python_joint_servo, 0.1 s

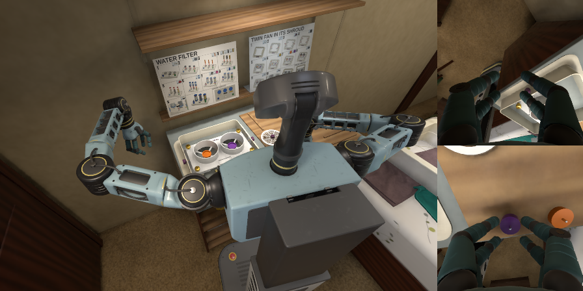R joints 80 78 -94 131 -100 81 -38, 354 -273 49, 0 0 -100, 3 -100 0, 32, tips 19 -24 131, 19 24 131, -19 24 131, -19 -24 131. L joints 115 73 -111 82 -74 98 -22, 456 446 179, -9 -15 -98, 86 -50 0, 32, tips 19 24 131, 19 -24 131, -19 -24 131, -19 24 131. Torso joints 649. Base. Camera -240 205 828, 69 -10 -72, -20 -98 -6
right.servo_j([1.402, 1.365, -1.637, 2.289, -1.751, 1.419, -0.661])
right.gripper.move(0.032)
right.move_thumb(0.019, -0.024, 0.131)
right.move_index(0.019, 0.024, 0.131)
right.move_middle(-0.019, 0.024, 0.131)
right.move_ring(-0.019, -0.024, 0.131)
left.servo_j([2.016, 1.274, -1.946, 1.427, -1.293, 1.707, -0.377])
left.gripper.move(0.032)
left.move_thumb(0.019, 0.024, 0.131)
left.move_index(0.019, -0.024, 0.131)
left.move_middle(-0.019, -0.024, 0.131)
left.move_ring(-0.019, 0.024, 0.131)
torso.move(0.649)
base.move(0.000, 0.000, 0.000)

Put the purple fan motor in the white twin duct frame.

right.servo_j([1.359, 1.353, -1.663, 2.271, -1.805, 1.370, -0.657])
right.gripper.move(0.020)
right.move_thumb(0.019, -0.018, 0.130)
right.move_index(0.019, 0.014, 0.129)
right.move_middle(-0.019, 0.014, 0.129)
right.move_ring(-0.019, -0.014, 0.129)
left.move_middle(-0.019, -0.024, 0.130)
